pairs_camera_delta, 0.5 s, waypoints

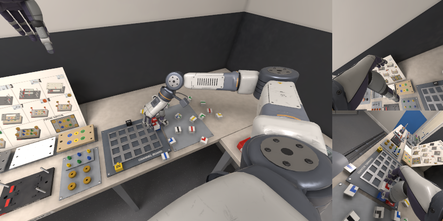R -48 62 627, 1 70 71, -90 32 -30, 24, tips 16 27 125, 24 66 125, 6 66 126, -10 42 57, -22 41 53. L -325 -187 372, 0 70 71, 61 57 -56, 96, tips 15 12 123, 21 -106 124, 4 -106 125, -13 -107 122, -28 -104 102. Base. Camera 1429, 0 -70 -71

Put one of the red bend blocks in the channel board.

R: position x=-69 y=+17 z=+7 rotation rx=+0.2 ry=+1.1 rz=+1.5 grip=-15 thumb thumb_x=+1 thumb_y=+8 thumb_z=-2 index index_x=+0 index_y=-4 index_z=-1 middle middle_x=+0 middle_y=-4 middle_z=-1 ring ring_x=+0 ring_y=+0 ring_z=+0 little little_x=+1 little_y=+0 little_z=+0 | L: position x=+0 y=+0 z=+0 | base forward=+0 left=+0 turn_left=+0.0
